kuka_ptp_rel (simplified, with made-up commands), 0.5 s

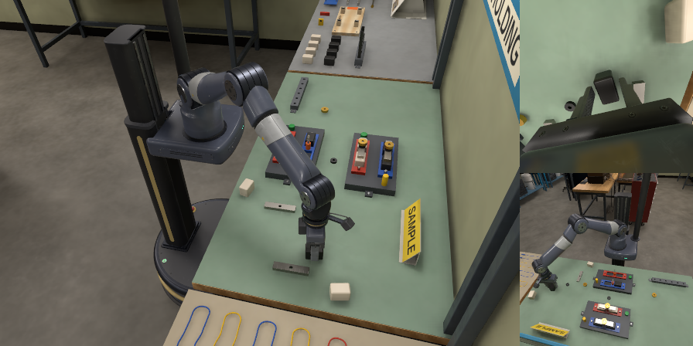R joints 40 68 46 0 65 130, 537 -402 872, 1 0 -100, 18 -98 1, 48. Torso joints 546. Base. Camera 631 -1111 1816, -23 70 -67, 96 26 -6

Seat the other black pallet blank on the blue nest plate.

PTP_REL {A1 0.07, A2 0.22, A3 0.02, A4 -0.01, A5 -0.18, A6 -0.08}
GRIP(22.0)
